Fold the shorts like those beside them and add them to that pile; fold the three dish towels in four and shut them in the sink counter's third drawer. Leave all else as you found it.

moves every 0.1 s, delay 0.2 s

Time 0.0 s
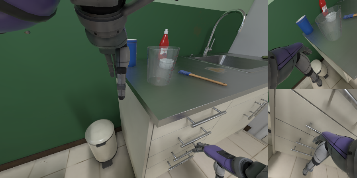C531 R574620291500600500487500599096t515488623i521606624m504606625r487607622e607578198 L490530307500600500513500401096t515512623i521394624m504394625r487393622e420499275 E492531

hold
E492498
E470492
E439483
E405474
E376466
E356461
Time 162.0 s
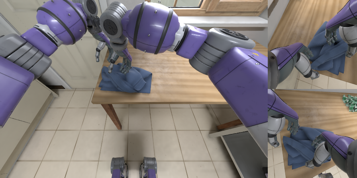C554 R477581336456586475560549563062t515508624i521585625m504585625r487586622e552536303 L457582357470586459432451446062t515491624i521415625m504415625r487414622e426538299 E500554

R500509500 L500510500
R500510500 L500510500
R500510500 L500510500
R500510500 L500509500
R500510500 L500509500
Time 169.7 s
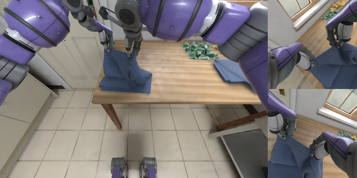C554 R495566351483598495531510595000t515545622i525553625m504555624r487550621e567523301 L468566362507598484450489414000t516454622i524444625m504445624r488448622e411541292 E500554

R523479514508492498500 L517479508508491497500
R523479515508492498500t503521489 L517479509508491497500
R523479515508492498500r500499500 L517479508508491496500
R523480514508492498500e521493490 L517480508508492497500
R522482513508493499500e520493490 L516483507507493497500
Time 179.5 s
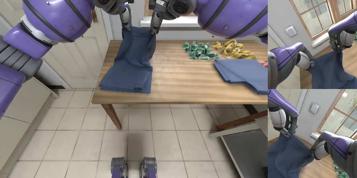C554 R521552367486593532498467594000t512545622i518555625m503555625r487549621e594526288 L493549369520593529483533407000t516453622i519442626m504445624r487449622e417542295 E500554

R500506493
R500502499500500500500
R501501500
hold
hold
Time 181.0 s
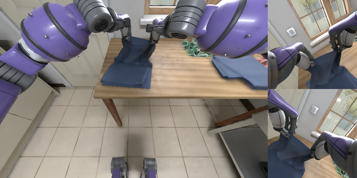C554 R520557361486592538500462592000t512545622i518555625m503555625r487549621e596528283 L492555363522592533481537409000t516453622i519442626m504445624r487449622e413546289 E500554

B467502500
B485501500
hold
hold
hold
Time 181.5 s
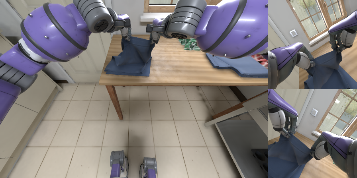C554 R520557361486591538500461592000t512545622i518555625m503555625r487549621e596528287 L492554363522592534481538409000t516453622i519442626m504445624r487449622e413546292 E500554

hold
hold
hold
hold
hold
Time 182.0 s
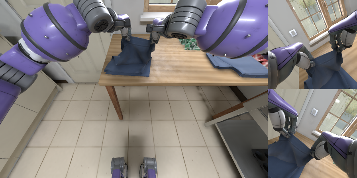C554 R520557361486591538500462592000t512545622i518555625m503555625r487549621e596528287 L492555363522592533481538409000t516453622i519442626m504445624r487449622e413546292 E500554

L500500500
R500500500 L500500500
hold
hold
hold
hold
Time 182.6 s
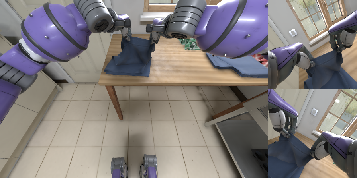C554 R520557361486592538500462592000t512545622i518555625m503555625r487549621e596528287 L492555363522592533481538409000t516453622i519442626m504445624r487449622e413546292 E500554

hold
B502500500
B511499500
B526498500
B539498500
B541498500
B532498500
B515499500
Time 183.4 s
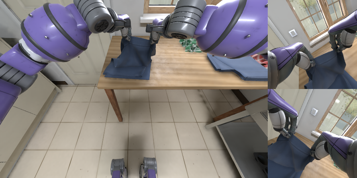C554 R520557360486592538500462592000t512545622i518555625m503555625r487549621e596528286 L492555363522592533481537409000t516453622i519442626m504445624r487449622e413546291 E500554

hold
hold
hold
hold
hold
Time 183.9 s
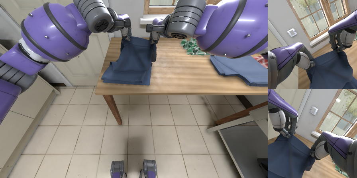C554 R520557361486591538500462592000t512545622i518555625m503555625r487549621e596528287 L492554363522592534481538409000t516453622i519442626m504445624r488449622e413546293 E500554

hold
hold
hold
hold
R501491511502500500500 L501491511502500500500
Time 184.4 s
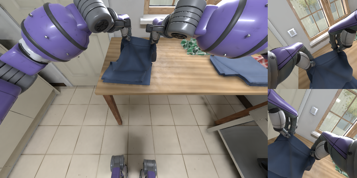C554 R520557361486592538500462592000t512545622i518555625m503555625r487549621e596528287 L492555363522592533481538409000t516453622i519442626m504445624r487449622e413546292 E500554

R501482522504500500500 L501482522504500499500
R502477528505500500500 L501478528505500499500
R501477528505500500500 L501479529505500499500
R502477527505500500500 L502478528505500499500
R502479528506500500500e489492507 L501479528505500499500
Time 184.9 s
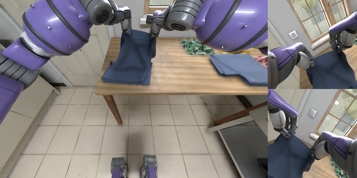C554 R521550369486590542500457590000t512545622i518555625m503555625r487549621e592526289 L493548372523590538481542411000t516453622i519442626m504445624r488449622e418542295 E500554

R502486532507500500500e489496507 L501486532506500498500
R501493537507500500500e487501508 L501494537507500498500
R502498541507500500500e483505510 L501498541508500498500e518497507
R502500540507500500500e483506509 L501498540508500499500
R502505536506500500500e481507510 L502504536t503479489
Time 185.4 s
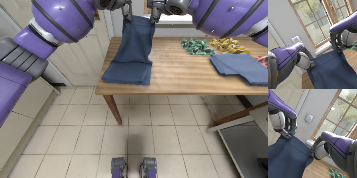C554 R521542387486585551500448586000t512545622i517555625m503555625r487549621e585524294 L494540390525585546482551416000t516454622i519442626m504445624r488449622e427538299 E500554

R502512532 L502512531
R502515530 L502514530
R502517529 L501516529
R502519524 L501518524501499499500
R502519516 L501519516
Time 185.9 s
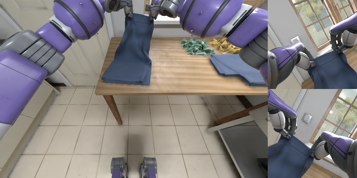C554 R522547405486582556499443582000t512545622i517555625m503555625r487549621e574528299 L495545408526582551482555419000t516454622i519441626m504446624r488449622e440536303 E500554

R501513508 L500513508
L500504503
hold
hold
hold
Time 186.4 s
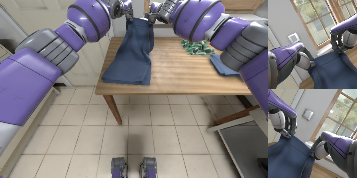C554 R523553411486581556499443582000t512545622i517555625m503555625r487549621e570531300 L495551414526582551483556419000t516453622i519441626m504446624r488449622e446537303 E500554

hold
hold
L500500499
hold
L500500500
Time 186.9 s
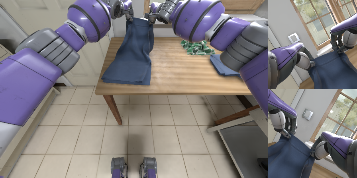C554 R523553411486581556500443582000t512545622i517555625m503555625r487549621e570531300 L495551414526582551483556419000t516453622i519441626m504446624r488449622e446537303 E500554

hold
hold
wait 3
R499499483 L499500483
R498498466e531499489 L498500466
R497497461499500500500 L497499461
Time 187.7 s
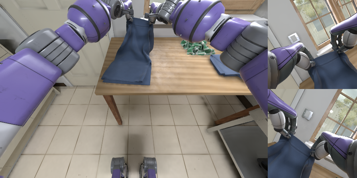C554 R523553406486581556500443582000t512545622i517555625m503555625r487549621e572532299 L495551409526582551483556419000t516453622i519441626m504446624r488449622e442538302 E500554

R497498465498500500500 L497497466498500501500
R498498469497499500500 L498498470e476502493
R498499471 L499499471497501500500e479502493
R498499470497500500500 L498500469497501500500e480504492
R497502468497500500500 L497501468497500501500
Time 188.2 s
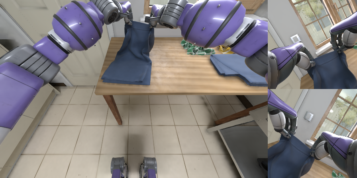C554 R522552390486583554499445583000t512545622i517555625m503555625r487549621e585531294 L494550393525583550483555418000t516453622i519441626m504446624r488449622e426545298 E500554

R498502468497500500500 L498503468497500501500
R498503468497500500500 L498503467497500500500
R498504468497500500500 L498504468497500500500
R497507468497500500500e510499493 L498507468497500501500
R498509469497500500500e511499492 L498508468497500501500
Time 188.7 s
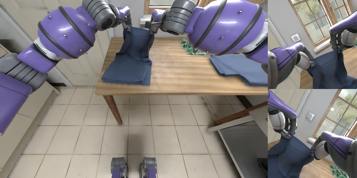C554 R520553373486585551500449586000t512545622i517555625m503555625r487549621e592532289 L493551376525585546483551416000t516453622i519441626m504445624r488449622e417548293 E500554

R498508468e509501493 L498509468497500501500
R498510468498500500500e509504493 L498510468e485504490
R498514469e509505493 L498514468498501500500
R498515468 L498514468
R498517467 L498517467499500500500
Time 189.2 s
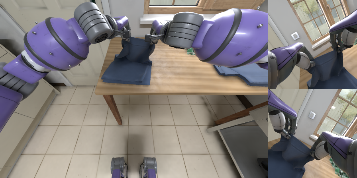C554 R519559355486587548500452588000t512545622i517555625m503555625r487549621e597533285 L492557357524587543482548414000t516453622i519441626m504445624r488449622e410551288 E500554

R498518469 L498518469
R498522471 L498522471
R498525473 L498525473
R498526473e502513496 L498526473e491512485
R498526475 L498526475
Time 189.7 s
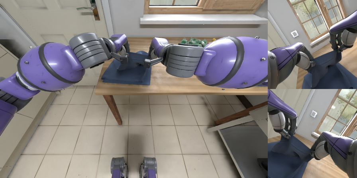C554 R518569340486587548500452588000t512545622i517555625m503555625r487549621e600540282 L491567343524587543482548414000t516453622i519441626m504445624r488449622e404559281 E500554

R498527478501499499500 L498527478501500500500
R498528480502499499500 L498529480502500500500
R499528480502500500500 L499531480502500500500
R499525482502500500500e497516496 L499527483502500500500
R499522486503500500500 L499524486503500499500
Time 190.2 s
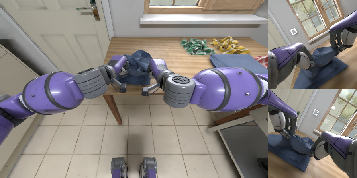C554 R517585327486585550499449586000t512545622i517555625m503555625r487549621e600549279 L490584330524586545482550415000t516453622i519441626m504445624r488449622e401568271 E500554

R499520489504500500500 L499522489504500499500e496510485
R499519490504500500500 L500521490503500499500
R500517491503500500500 L499519492503500499500
R500515493502500500500 L499516494503500500500
R500512496502500500500 L500513495502500500500
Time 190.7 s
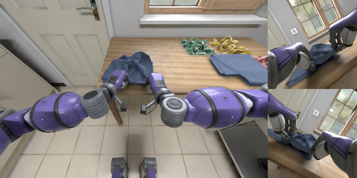C554 R517594322486582555499445583000t512545622i517555625m503555625r487549621e599557277 L489593325526583550483555418000t516453622i519441626m504445624r488449622e399574263 E500554

R500511496502500500500 L500512496502500499500
R500508497502500500500 L500509498
L499504499501500500500
hold
L500500500
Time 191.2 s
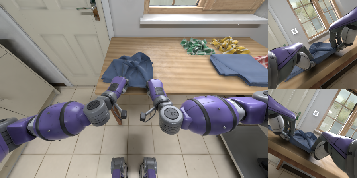C554 R517598321486581558499442581000t512545622i517555625m503555625r487549621e599561275 L489599324526581553483558420000t516453622i519441626m504445624r488449622e399577259 E500554

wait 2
R500493502499500500500e500492505 L500492502499500500500
R500482506496500500500 L500480505496500501500
R500475508494500500500 L500472508494500501500
R501473509494500500500 L501470508494500501500e502482523
R501471512495500500500 L501469512495500501500e503480524
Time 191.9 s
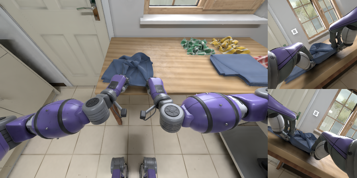C554 R517594322486583554499445583000t512545622i517555625m503555625r487549621e599556277 L489593325525583550483555418000t516453622i519441626m504445624r488449622e399574264 E500554

R501469516495500500500 L501468517495500501500e505480524
R501467520495500500500 L501467520495500501500e507479524
R502467521495500500500 L502467521495500501500e507479523
R502467523496500500500 L502467523495500501500e509478522
R502469526496500500500 L502468525496500501500e510478521
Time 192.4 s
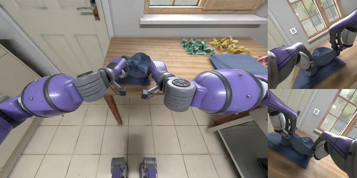C554 R517578330486588546499453588000t512545622i517555625m503555625r487549621e600543281 L490577333524588542482546413000t516453622i519441626m504445624r488449622e402563276 E500554

R501469527495500500500 L501469527496500501500
R502470526495500500500 L502471527495500501500
R502472527496500500500 L502472528495500501500
R502478527496500500500 L502477527496500501500
R502482527495500500500e492485507 L501482526496500501500
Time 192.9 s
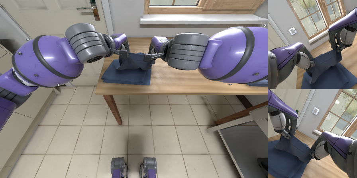C554 R518562343486591538499461592000t512545622i517555625m503555625r487549621e599533284 L491561346522592533481538409000t516453622i519441626m504446624r488449622e408552287 E500554

R502481527495500500500 L501482527496500501500
R501486520 L501486520
R501494509 L501494509499500500500
L500499501
hold
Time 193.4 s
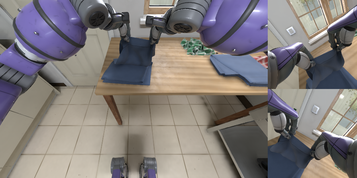C554 R519553356486594531499468595000t512545622i517555625m503555625r487549621e595528287 L491552358521594527480531407000t516453622i519441626m504446624r488449622e414546292 E500554

hold
hold
hold
L500500500
hold
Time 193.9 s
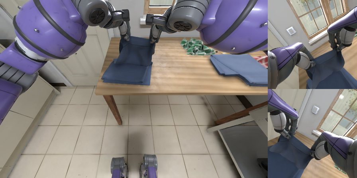C554 R519553356486594532499468595000t512545622i517555625m503555625r487549621e595528287 L492552358521594527480531407000t516453622i519441626m504446624r488449622e414546292 E500554

hold
B503500500
B513499500
B528498501
B543497501
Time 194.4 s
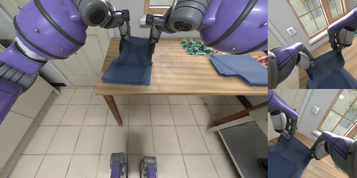C554 R519553356486594532499467594000t512545622i517555625m503555625r487549621e595528288 L492552358521594528480532407000t516453622i519441626m504446624r488449622e414546293 E500554

B553497501
R500501503499500500500 B558497501
B557497501
R500500500 B549497501
B538497500
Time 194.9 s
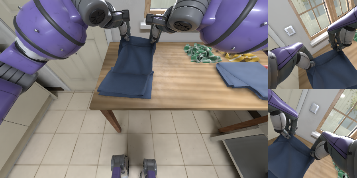C554 R519553356486594531499468595000t512545622i517555625m503555625r487549621e595528287 L492553358521594527480531407000t516453622i519441626m504446624r488449622e414546292 E500554

B522498500
hold
hold
hold
hold
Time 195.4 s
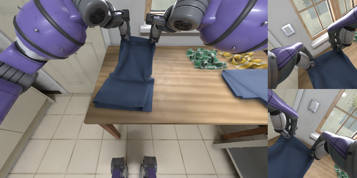C554 R519553356486594531499468595000t512545622i517555625m503555625r487549621e595528287 L492552358521594527480531407000t516453622i519441626m504446624r488449622e414546292 E500554

hold
hold
hold
hold
hold
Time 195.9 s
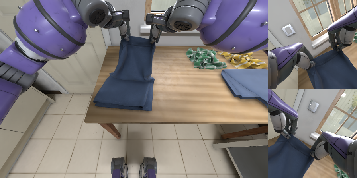C554 R519553356486594532499468595000t512545622i517555625m503555625r487549621e595528287 L492552358521594527480531407000t516453622i519441626m504446624r488449622e414546292 E500554

hold
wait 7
R502496513 L502496513
R504491527 L504492527
R505490533 L505491533
R505492532 L504493532
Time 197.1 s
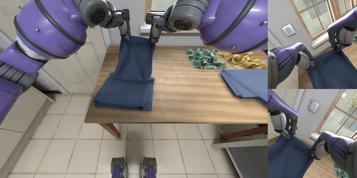C554 R520552359486594531499468595000t512545622i517555625m503555625r487549621e594527289 L492551362521594527480531407000t516453622i519441626m504446624r488449622e417545295 E500554

R503502531 L503502531
R503513530e488504508 L502513530
R502521529e489507507 L502521530
R502521529e488509507 L502522529
R502525527e487512507 L502525526
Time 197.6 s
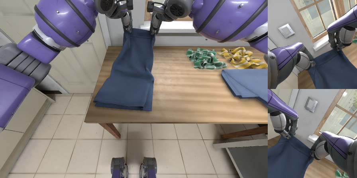C554 R521553376486594531499469595000t512545622i517555625m503555625r487549621e587528292 L494553378521594527480531407000t516453622i519441626m504446624r488449622e426544298 E500554

R502528524e488513506 L502527524501500500500
R502531522e488514506 L501530523
R502531521e487514506 L501530522
R501529519 L501529519500500500500
R501527515499500500500 L501527515499500500500
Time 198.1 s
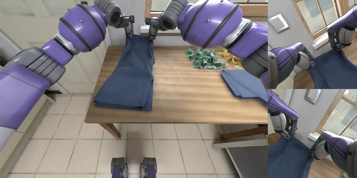C554 R522567389486594531499469595000t512545622i517555625m503555625r487549621e581535296 L495567392521594527480531407000t516453622i519441626m504446624r488449622e434547300 E500554

R501526513498501500500 L501526513498500500500
R501526512498501500500 L501526513498500501500
R501525512498500500500 L501526512498500501500
R501522510t506522490 L501522509498500500500t502480490
R500513505499500500500t505515494i502486494m501494497r500502501 L500513505t501486494i501515494m500505498r500498500
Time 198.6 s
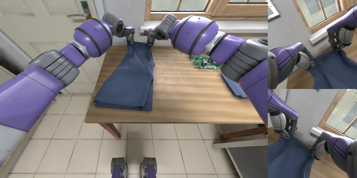C554 R523582397486595528499472596000t512545622i517555625m503555625r487549621e573541298 L495581400520595524479528406000t516453622i519441626m504446624r488449622e444549301 E500554

R500505501t503502500i503495498m501499499r500506501 Lt500500499i502507498m500501500r500495500
Rt503492503i503501500m501502500r500508500 Lt499509502i502502499m500497500r500493500
Rt502490503i502502500r500507500 Lt498511503i501501500m500497501
Rt502490502m500502500 Lt498510503i500501499m500496501
Rt501495501m500501500 Lt499505502m500499501
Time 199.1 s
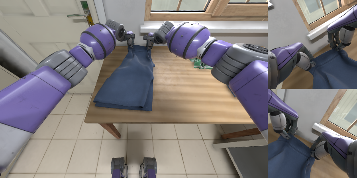C554 R523586399486595527499473596000t514541624i521556626m504556625r487555622e571542299 L496586401520595522479526406000t516458623i521443625m504444624r488444622e447549301 E500554

Rt500499500 Lt500501500
Rt500499500i500502500m500502500r500502500 Lt500501500i500497501m500498500r500497500
Rt500498499i500503499m500503500r500503500 Lt500502499i500496500m500497499
Ri500503500 Li500497500r500497500
hold
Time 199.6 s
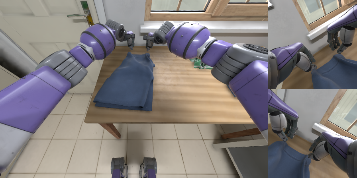C554 R523586399486595527499473596011t515534625i521559625m504559625r487560622e571542299 L496586401520595522479526406010t515466625i521441625m504441625r487440622e447549301 E500554

Rt500497500i500503500m500503500r500503500 Lt500502500i500497500m500497500r500497500
Rt500497500i500503500m500503500r500504500 Lt500503500i500496500m500496500r500496500
Rm500503500 Lr500497500
Lt500502500
Rt500497500i500503500m500503500r500502500 Lt500503500i500497500m500497500r500497500
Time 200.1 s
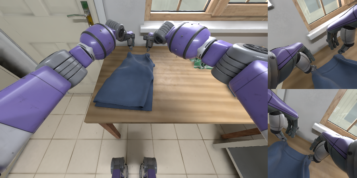C554 R523586399486595527499473596019t515530624i521564626m504564625r487565622e571542299 L496586401520595522479526406019t515470624i521436625m504436625r487435622e447549301 E500554

Rt500496500i500504500m500503500r500503500 Lt500504500i500497500r500497500
Ri500503500m500503500
hold
R500498500t500499500i500501500m500502500r500502500 L500499500t500501500i500499500m500498500r500499500
R501490499m500501500 L500490499
R502480499t500498500i500502500m500501500e505487500 L499479499t500502500i500498500r500498500
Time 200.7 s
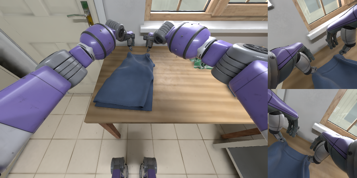C554 R523586399486595527499473596027t515526624i521568626m504568625r487568622e571542299 L496585401520595522479526406026t515474624i521433625m504432625r487432622e447549301 E500554

R502475498m500501500 L498474498
R501474497t500498500i500502500m500502500r500501500 L498474497i500498500m500499500r500498500
R502475497 L498475497t501501500
R502475498 L498476498e494487503
R501485499 L499484499
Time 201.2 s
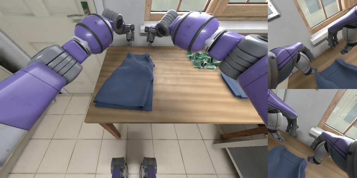C554 R524573397486595527499473596031t515524624i521570626m504570625r487570622e574536299 L495572400520595522479527406030t515476624i521430625m504431625r487430622e444545302 E500554

hold
hold
hold
L500500500 B499500500
B492503500
B480507500
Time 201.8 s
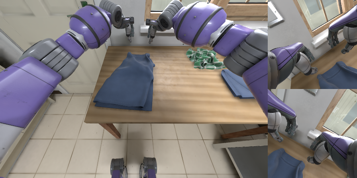C554 R524570397486595527499473596031t515524624i521570626m504570625r487570622e574534299 L495570400520595522479526406030t515476624i521430625m504431625r487430622e443542302 E500554

B467512500
B456516500
B448519500
R500499499 B443520500
B442521500
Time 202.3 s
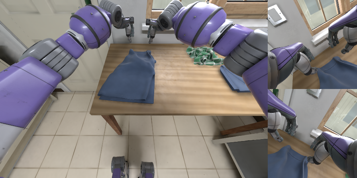C554 R524570397486595527499473596031t515524624i521570626m504570625r487570622e573534296 L495570400520595522479526406030t515476624i521430625m504431625r487430622e442542299 E500554

B447519500
B454516500
B465512500
B479508500
hold
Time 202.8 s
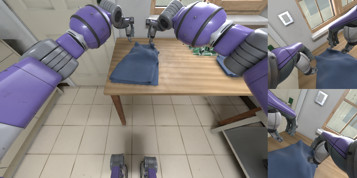C554 R524570397486595527499473596032t515524624i521570626m504570625r487570622e574534298 L495569400520595522479527406030t515476624i521430625m504431625r487430622e442542301 E500554

hold
hold
hold
hold
hold
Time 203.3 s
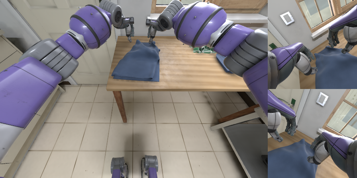C554 R524570397486595527499473596032t515524624i521570626m504570625r487570622e574534298 L494570400520595522479526406030t515476624i521430625m504431625r487430622e443542302 E500554

hold
hold
hold
R499503486497500499500t500497500i500503500m500503500r500504500 L494503486497499502500t500504500i500497500m500496500r500497500
R499507472494499498500 L489507473494498503500
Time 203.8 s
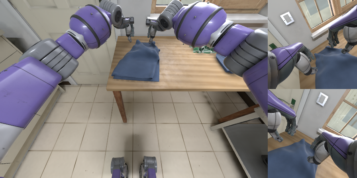C554 R524570397486595527499473596032t515524624i521570626m504570625r487570622e574534299 L494570400520595522479526406031t515476624i521430625m504430625r487429622e443542302 E500554

R499509464492499497500t500494500i500505500m500505500r500506500 L485509467493497504500t500506500i500494500m500494500r500494500
R499508464492499497500t500497500i500502500m500502500r500502500 L486510467492497504500t500503500i500497500m500498500r500497500
R499508466492499497500t500494500i500506500m500506500r500506500e515495493 L487510468492497504500t500506500i500494500m500494500r500494500
R499509466491498497500t500498500i500502500m500502500r500502500 L487510468492497504500t500503500i500498500m500498500r500498500
R499509465491498496500t500493501i500507500m500507500r500507500 L486509467492497504500t500507500i500494500m500493500r500494500
